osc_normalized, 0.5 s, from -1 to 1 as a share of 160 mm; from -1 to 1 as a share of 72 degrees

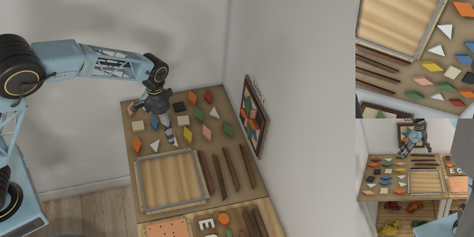R 678 1 311, 0 0 -100, 0 100 0, 152, tips 0 -93 176, 30 123 159, 0 90 178, -30 123 159. Base. Camera 314 -830 1376, 31 58 -76, 86 -51 -4

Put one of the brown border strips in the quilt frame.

[0.094, -0.246, -0.071, -0.001, 0.000, 0.249, -0.67, 0.000, 0.100, -0.004, 0.000, 0.000, 0.000, 0.000, -0.111, -0.004, 0.000, 0.000, 0.000, 0.000, 0.000, 0.000]
